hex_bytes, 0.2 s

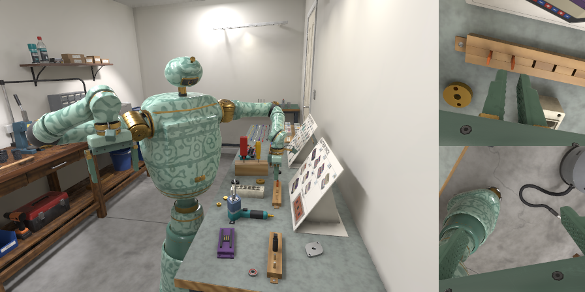R -319 288 708, 0 100 0, -78 0 -63, 110. L 264 538 1189, -1 100 -1, -22 -1 -97, 14. Base. Camera 613, -1 29 96, 100 4 0

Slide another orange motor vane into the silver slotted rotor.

8008008008008008000007FC7F78C480180081CDF4800800800
